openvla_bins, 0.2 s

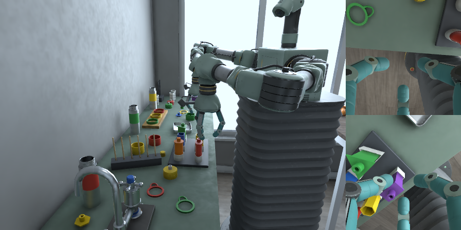R 127 -23 1278, 0 95 31, 99 -5 15, 35, tips 0 -25 147, 22 13 147, -22 13 146. L 122 67 873, 1 95 31, -45 -27 85, 46, tips 0 31 146, 27 -16 146, -27 -16 146. Base. Camera 546, -2 -95 -31

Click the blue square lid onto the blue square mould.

121 118 163 128 132 129 64 128 127 128 128 128 128 128 128 128 128 128 129 128 128 128 83 128 128 128 128 128 128 128 128 128 128 128 128
